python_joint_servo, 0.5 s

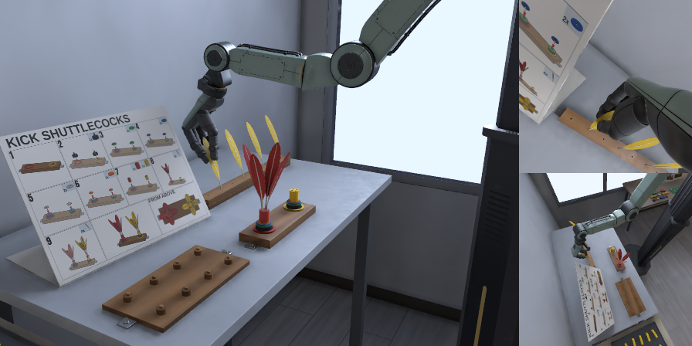R joints -36 30 66 -2 -82 8, 565 373 958, -33 -17 -93, 81 44 -37, 0, tips 19 44 148, 31 62 150, 8 62 150, -13 49 78. Torso joints 832. Base. Camera -632 945 1344, 81 -49 -31, -52 -85 1
arm.servo_j([-0.628, 0.528, 1.160, -0.030, -1.425, 0.131])
arm.gripper.move(0.000)
arm.move_thumb(0.019, 0.044, 0.148)
arm.move_index(0.031, 0.062, 0.150)
arm.move_middle(0.008, 0.062, 0.150)
arm.move_ring(-0.013, 0.049, 0.078)
torso.move(0.832)
base.move(0.000, 0.000, 0.000)

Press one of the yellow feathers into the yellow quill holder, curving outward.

arm.servo_j([-0.628, 0.525, 1.229, -0.030, -1.491, 0.129])
arm.move_thumb(0.020, 0.046, 0.148)
arm.move_index(0.031, 0.060, 0.150)
arm.move_middle(0.008, 0.061, 0.149)
arm.move_ring(-0.013, 0.049, 0.076)
